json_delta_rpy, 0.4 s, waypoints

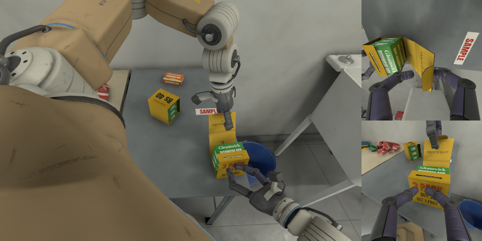R 319 137 875, 9 91 -41, 97 -17 -15, 13, tips 0 -16 146, 0 14 147. L 398 270 914, 16 -16 -98, 46 88 -7, 30, tips 0 24 130, 0 -23 131. Base. Head 53 51. Camera 65 63 1376, 37 50 -78, 80 -60 0

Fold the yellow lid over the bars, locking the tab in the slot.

{"right": {"position": {"x": 0.2, "y": -0.6, "z": -0.1}, "rotation": {"roll": 0.0, "pitch": 0.1, "yaw": 0.0}, "grip": 0.11, "thumb": {"thumb_x": 0.0, "thumb_y": 0.1, "thumb_z": 0.4}, "index": {"index_x": 0.0, "index_y": 0.8, "index_z": -0.2}}, "left": {"position": {"x": -32.0, "y": -59.2, "z": 29.2}, "rotation": {"roll": 2.5, "pitch": -1.1, "yaw": 0.0}, "thumb": {"thumb_x": 0.0, "thumb_y": -0.2, "thumb_z": -0.1}, "index": {"index_x": 0.0, "index_y": -0.1, "index_z": 0.1}}, "base": {"forward": 0.1, "left": 0.0, "turn_left": 0.0}}
